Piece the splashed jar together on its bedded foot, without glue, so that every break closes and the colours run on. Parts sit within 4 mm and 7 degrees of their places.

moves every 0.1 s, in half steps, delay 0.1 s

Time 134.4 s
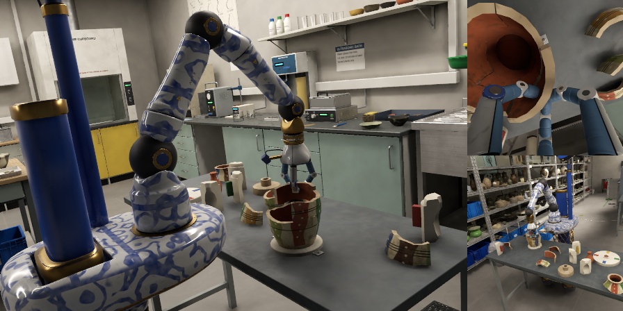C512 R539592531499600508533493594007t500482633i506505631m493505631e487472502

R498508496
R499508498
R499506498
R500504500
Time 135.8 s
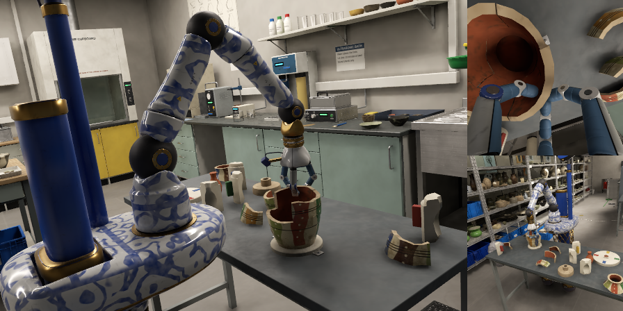C512 R538593530499600508533493594013t500479633i508506631m490506632e487472502

R497446504498488501500t500488501i516508501m485508500e472482494
R493442517497474499500t500493500i513506501m489506501
R481472553496448500500t500499499
R471510586492426502500
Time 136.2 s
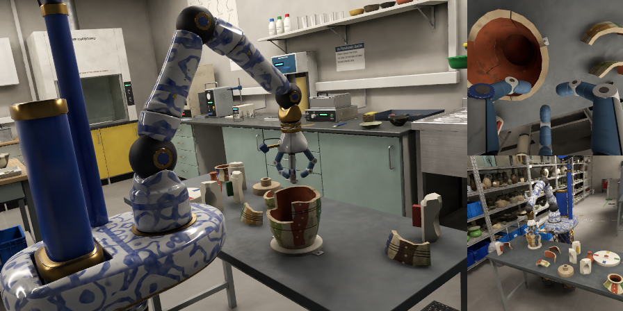C512 R537582533499600506519494598043t500468633i524514632m476514632e482469500

R467530596491414500500
R468534589492410497500m499500500
R469534582494410497500
R470534581494410494500
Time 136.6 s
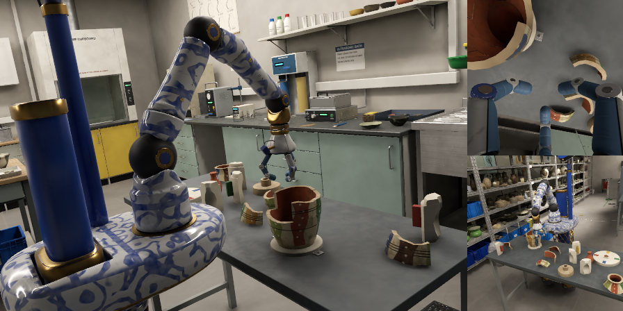C512 R530588552497600498456501590045t500469633i526515632m474515633e485474509

R470532579494412494500
R469532578496412493500
R470536579498410492500
R469538582500412491500
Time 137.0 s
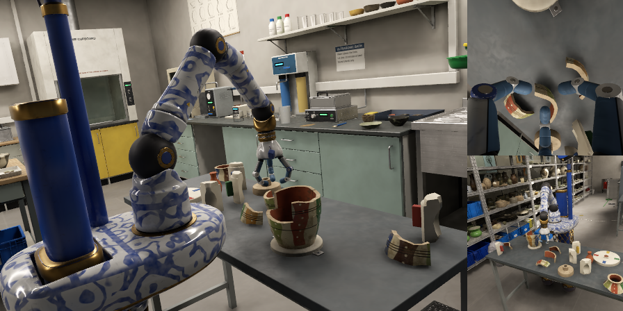C512 R524594567503600494414506550045t500469633i526515632m474515633e487480519

R468542585500416491500
R469544582500424491500
R475544568502444495500
R484538547503468496500e494532532
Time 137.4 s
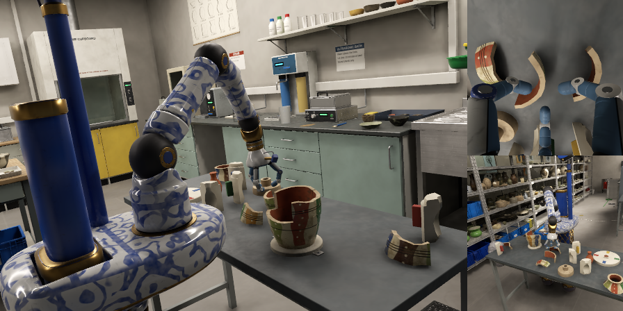C512 R517605587512599498402512485045t500469633i526515632m474515633e487489529

R492524524504486498500
hold
hold
hold
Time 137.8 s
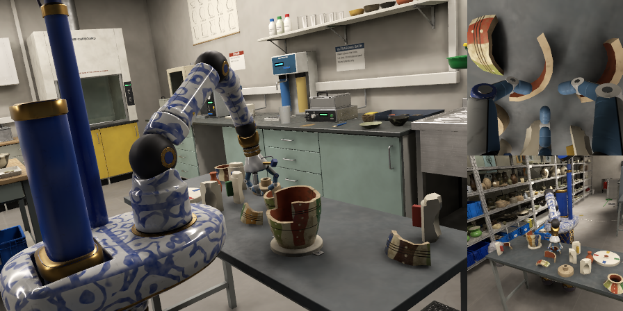C512 R516609591513599500404513475045t500469633i526515632m474515633e487494533

hold
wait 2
R502516499t500504500i495497500m505497500
R504532498t500509500i490495500m510494500
R506542499t500511500i490494500m511494500
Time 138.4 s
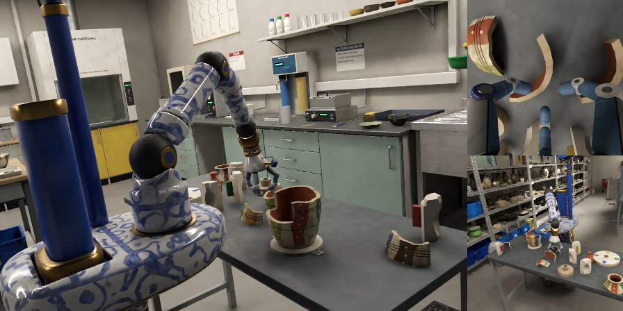C512 R516610591513599501404513475043t500470633i525515632m475515633e487494533

R506542499t500511500i490494500m511494500
R506534499t500509500i490494500m509495500
R504524500t500508500i495497500m505497500
R502514499t500497499i499499499m501499499
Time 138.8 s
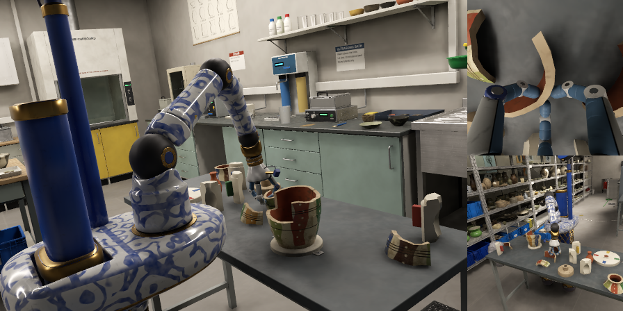C512 R517619591513599501404513475015t500484633i513508633m487508633e489500536

R502506499t500503495i492494493m509493492
Rt500509491i485489486m516489485
Rt500515489i482488482m519488482
Ri485489486m515488486
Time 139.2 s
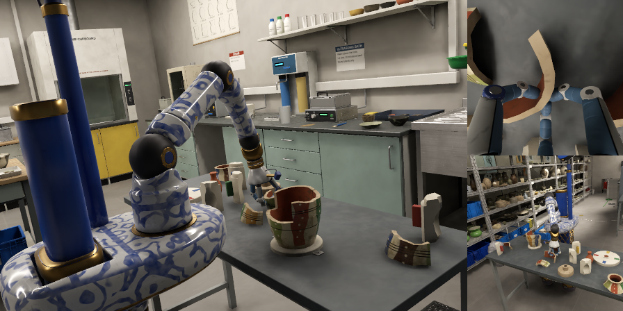C512 R518621591513599501404513475008t500483631i508506630m493506630e489501537

Rt500517489i483488484m515487486
R500496500i484488485m514487487
R500476500t500516490i485488485m513487487
R500452500t500515491i486488486m512487488
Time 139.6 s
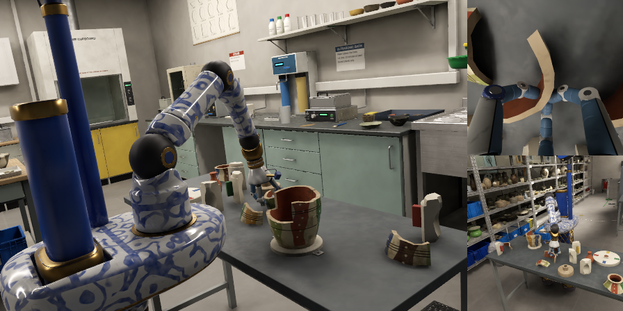C512 R518620591513599501404513475006t500483632i506506630m494506630e489501537

R500424500t500513491i488489487m510488489
R502406499t500512492i489489488m508489491
R500392496499502503500i491490489m507489492
R500390487498502505500t500511493i491490490m506489493
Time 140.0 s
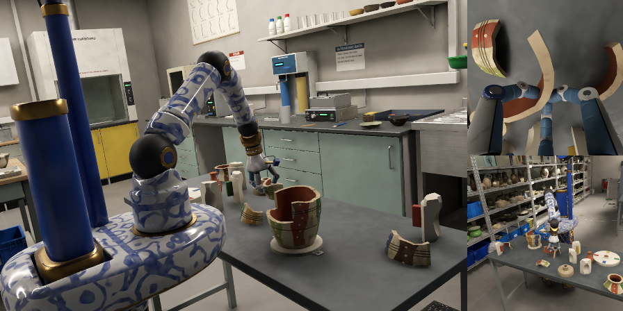C512 R518606591513599501404513475006t500483632i506506630m494506631e487492531

R497398463498502505500i492490490m505489494
R494412438498502505500t500510493i491493491m504489494
R490432413499502507500i492493492
R487452398499502507500m503489495
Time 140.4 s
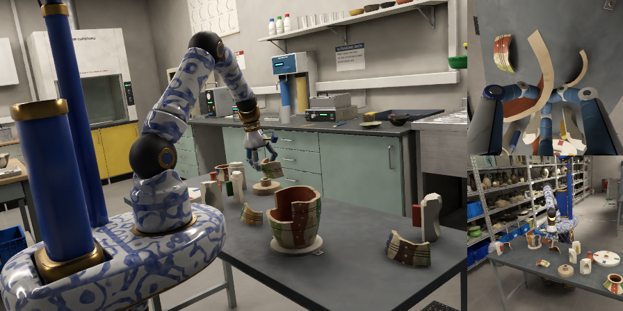C512 R517585584510600500403510477006t500483632i506506630m494506631e484480519

R487470389499502507500t500511493
R486478388499502507500
R487482385497502508500
R487486385497502508500
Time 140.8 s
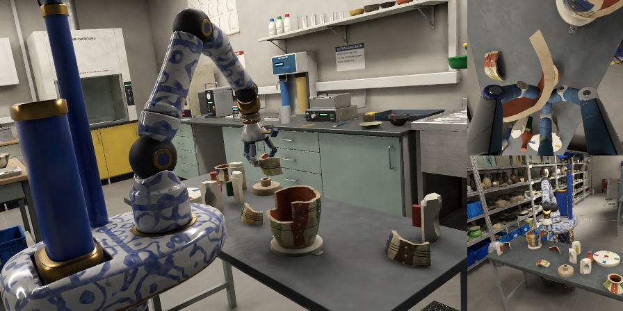C512 R514577561505600501403505478006t500483632i506506630m494505631e478468502

R486486383497502508500m503488495
R487486385499502507500
R487488385499502507500
R486492383497502508500
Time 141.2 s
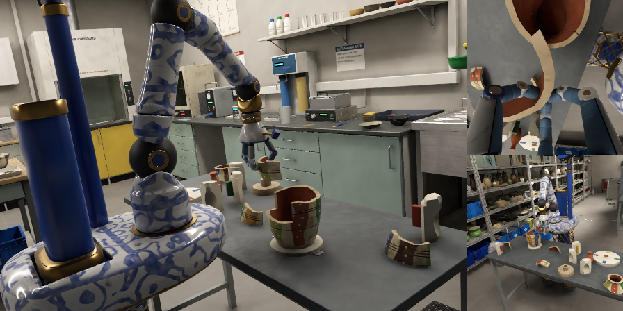C512 R511574537500600501402500480006t500483632i506506630m494505631e468461488

R485500386497502508500m502488495
R486514392498502505500
R492542421498502505500
R495568453
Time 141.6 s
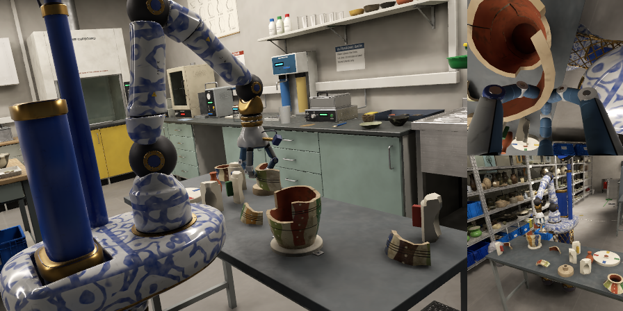C512 R507574513495600501402495481006t500483632i506506630m494505631e457459481

R503570480
R507556496
R505530502
hold
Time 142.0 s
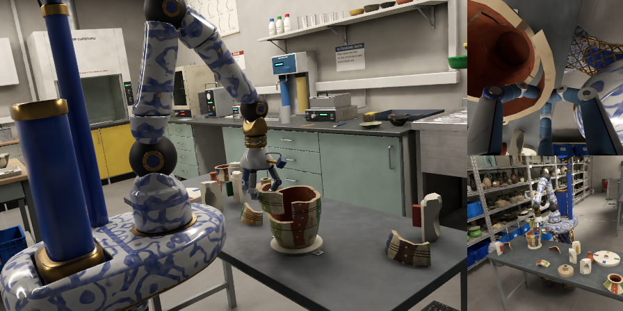C512 R507588507493600501402493482006t500483632i505506630m494505631e468461483

R499498498
hold
hold
hold
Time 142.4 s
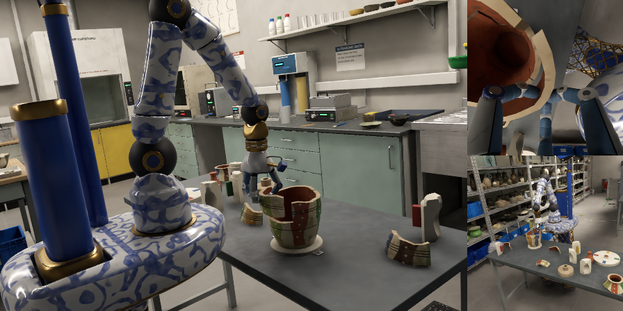C512 R508589507493600500402493482006t500483632i505506630m494505631e470461483

hold
R503500501
R505504502500496500500
R507508501499494498500
R508508503
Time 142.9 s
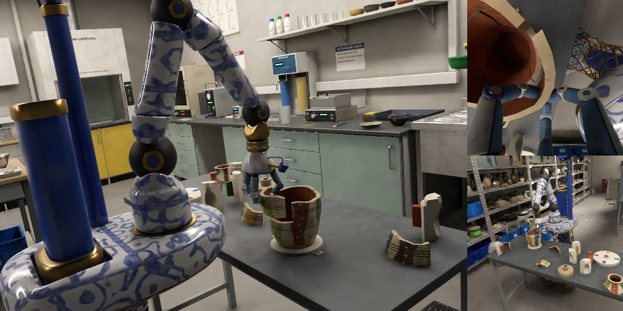C512 R508590507493600500402493480006t500483632i505506630m494505631e471461483

R508506503499496498500
R507506501499494498500
R505508502
R505508502
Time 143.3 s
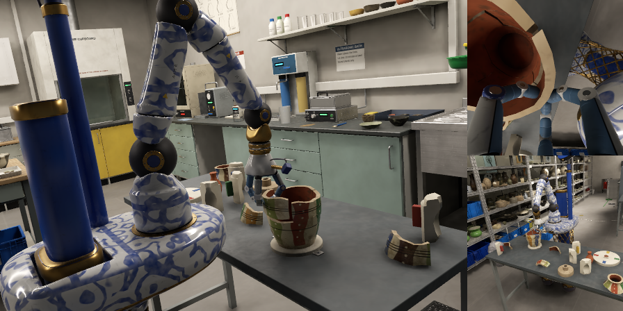C512 R510592507494600499403494477006t500483632i505506630m494505631e473462484

R505508502
R504508500
R503506501
R500504500
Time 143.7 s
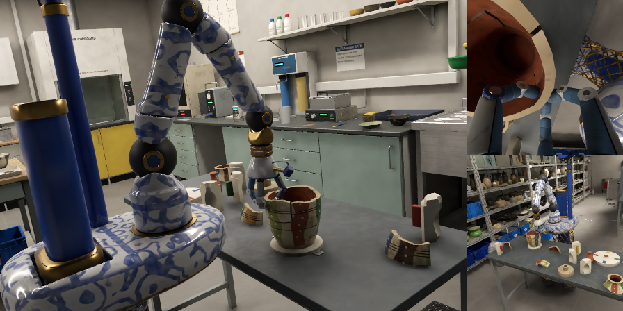C512 R511594507494600499403494477006t500483632i505506630m494505631e476463485

R500504500
hold
R500498500
Rt501512492m502488495
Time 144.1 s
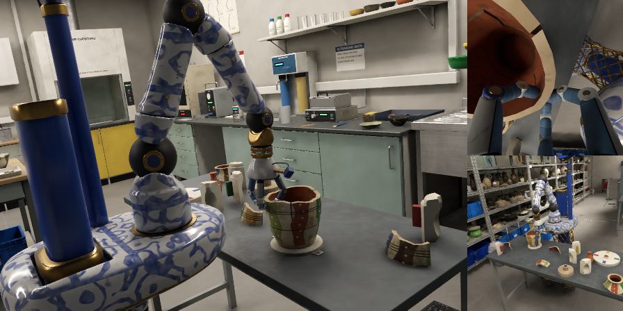C512 R511594507494600499403494476006t500483632i505506630m494505631e477464485

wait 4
Rt501511493i493494493m504492496
Rt500505497i497497497m501496498
Rt500499500i501500500m500499500
Rm499500500
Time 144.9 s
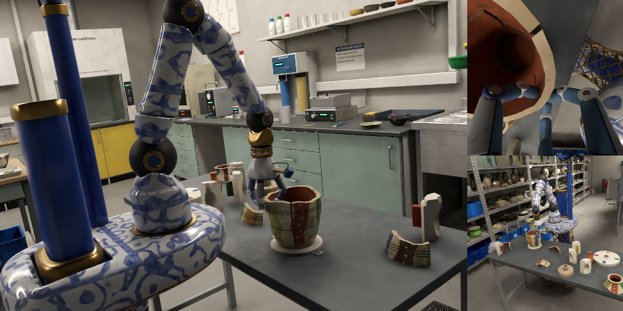C512 R511594508494600499403494477006t500483632i505506631m493505631e477464485

R500496500t500498500i502501500m499501500
R500490500t500498500m498501500
R502476499t500496500i503502500m497502500
R502462499t500492500i512506501m488506501
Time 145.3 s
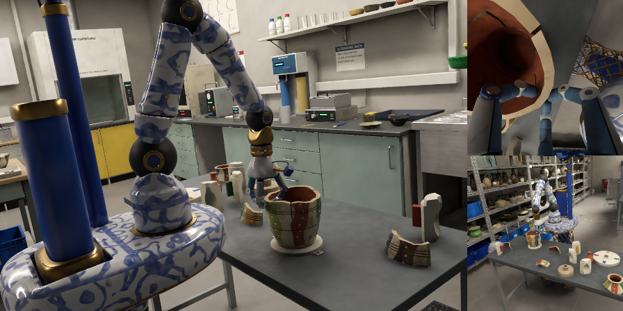C512 R511593508494600499403494477012t500479633i508507631m492506632e476463485

R502444499500498500500t500488501i517508502m484508501
R503430505t500488505i519509505m481510505
R512430532499494498500t500484513i518509511m482510511
R525444564501490497500t500482512i514507512m486507511
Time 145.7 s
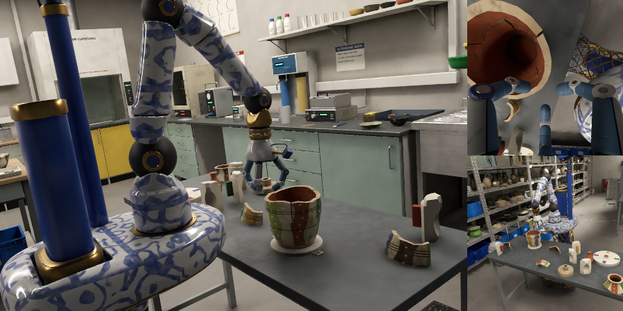C512 R512580509495600499403495476047t500466637i526516635m474516635e466460482

R536472590501488497500t500482507i516509509m484509509
R540498606502486499500t500487501i514508504m486508504
R543514611502486499500t500493500i510506502
R543520611501486497500t500499499
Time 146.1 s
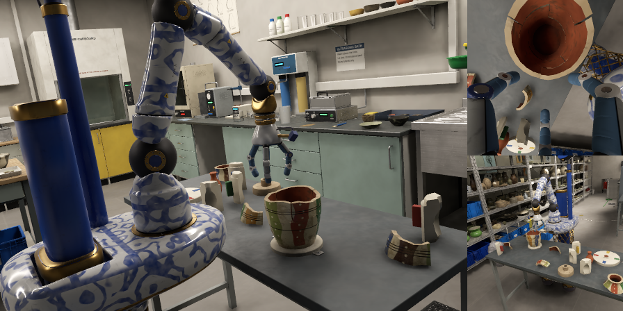C512 R520575528497600499406496466090t500445647i545526646m455526646e471462486

R541522612503484496500i502501500m498501500
R541524612504482495500
R543524611504482495500
R543524611503484494500t500499500
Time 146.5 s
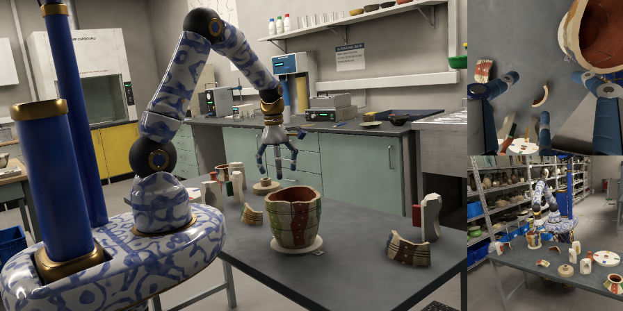C512 R529580552499600499411498455095t500445646i548528647m452528646e486470498

R542524609503484494500
R542524609503482496500
R544526608503484496500
R544530608504486495500
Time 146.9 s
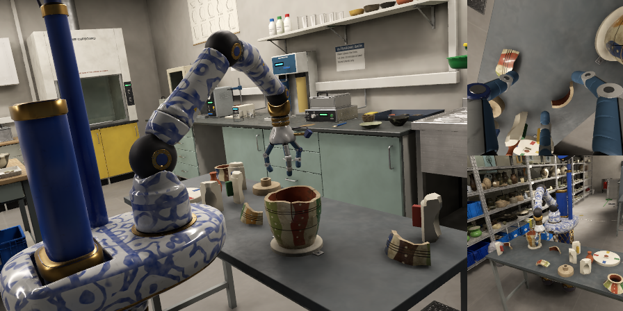C512 R538585575501600500417500444095t500444646i548528647m452528646e497484512

R543538606504486495500
R541548598504486495500
R529568573504488495500
R519582544503490496500
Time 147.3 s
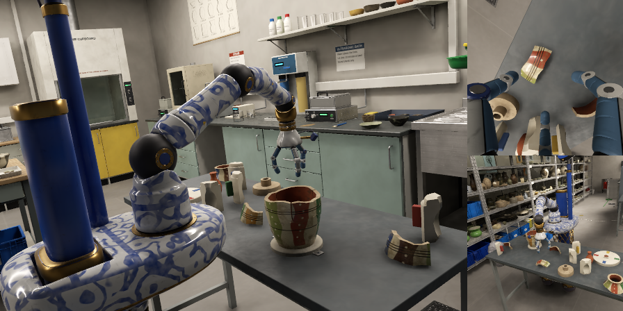C512 R546594597502600502423503436095t500444646i548528647m452528646e503505528

R510578519
R504564507
R502536499
hold
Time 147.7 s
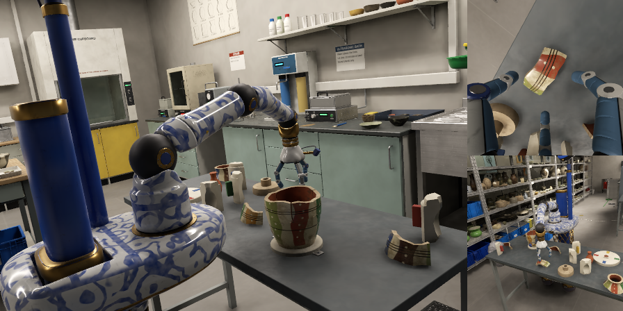C512 R547608601503600502425504433095t500444646i548528647m452528646e504519534

R501502497502500499500
R500500500
hold
hold
hold
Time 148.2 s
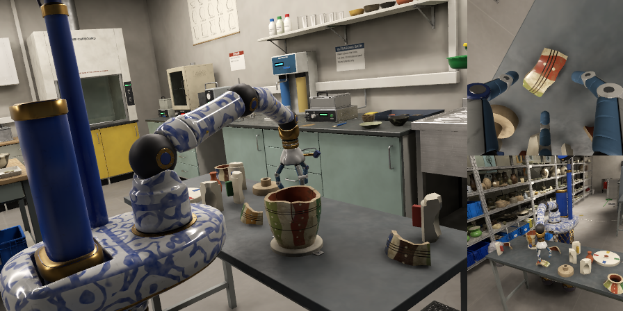C512 R548609601504600503425505433095t500444646i548528647m452528646e505519534

R502514499
R503528501
R503536501
R500538500
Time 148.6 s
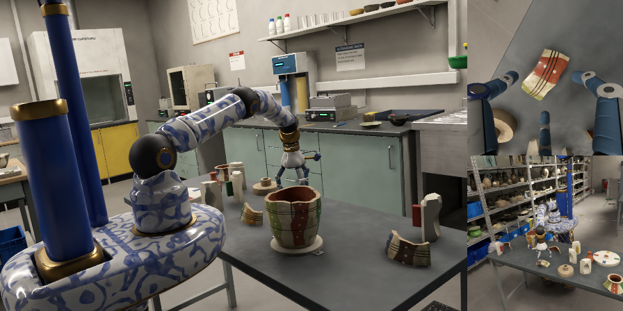C512 R548613601504600503426505433095t500444646i548528647m452528646e505521534

R500532500
R500524500
hold
hold
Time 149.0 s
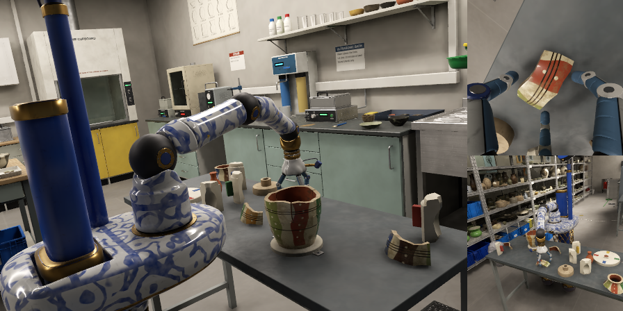C512 R548619601504600503426505433095t500444646i548528647m452528646e506526535

R500500500
hold
Rt500503500i497499500m503498500
R499498498t500509500i493496500m508496500
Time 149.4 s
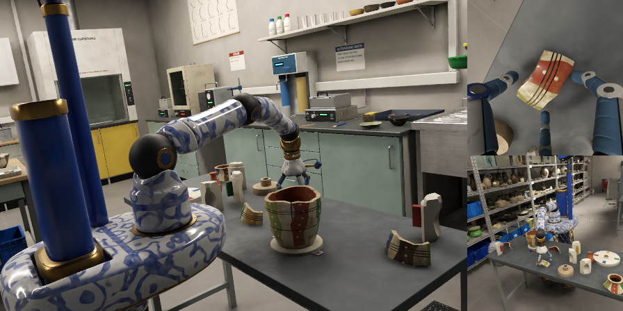C512 R548619601504600503426505433095t500444646i548528647m452528646e506526535

Rt500512500i489494499m511494499
Rt500511497i490494496m511494496
Rt500502499i498499500m502499500
R500498500t500503501i496497501m504497501
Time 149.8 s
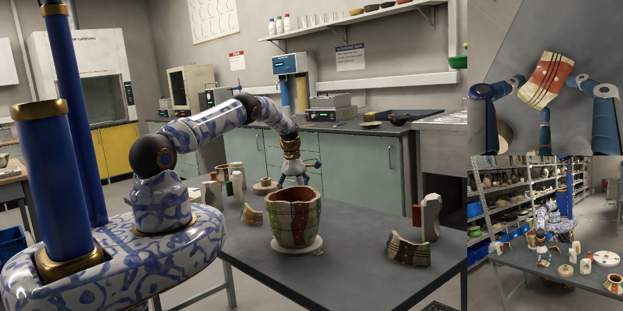C512 R548619601504600503426505433070t500457645i537522644m464521644e506526535

Rt500506501i492495501m507495501
Rt500512497i487492496m513492496
hold
R500502500t500509497i494495497
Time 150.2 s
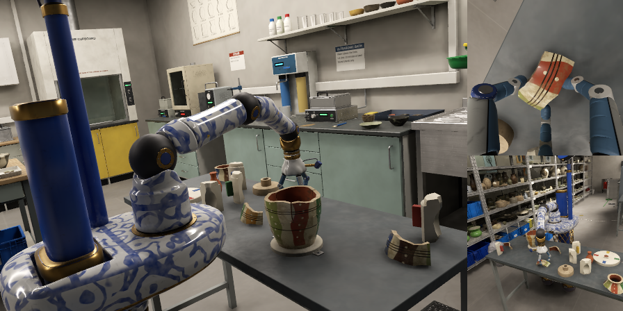C512 R548619601504600503426505433058t500459645i529519644m471519644e506526535

Ri497495499m502496499
Rt500509498i498494499
R500498500500502500500m500496500
R497496499500512500500
R494494501500524500500
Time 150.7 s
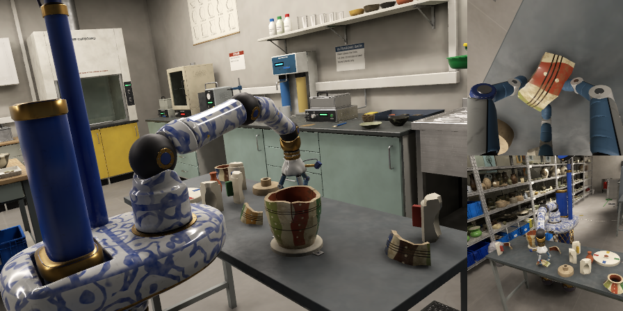C512 R548619601504600503425505434056t500459645i528519643m473519643e506526535

R489492501500538500500
R488494502500552500500i499493499m501495499
R486496503501560502500
R484498504501564502500
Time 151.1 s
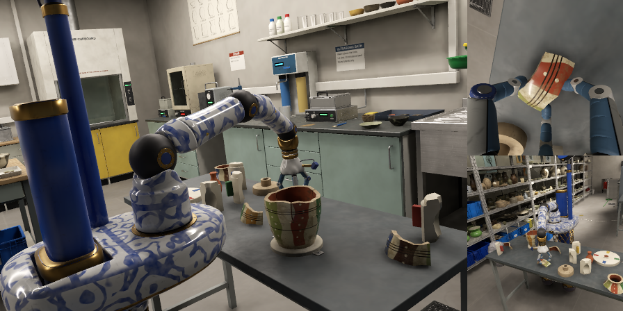C512 R546618601505600502410505457056t500459645i528519643m473519643e504524537

R484498504500568500500
R486498503498568501500
R488498504501568502500i499493499m499495500
R490500503501568502500
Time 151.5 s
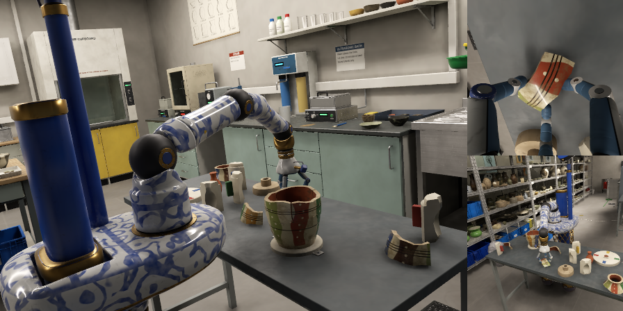C512 R543618602505600500400505505056t500459645i529519643m473519643e500523539

R490498503500568500500
R490498503500568500500
R492498502500568500500
R494498501500568500500
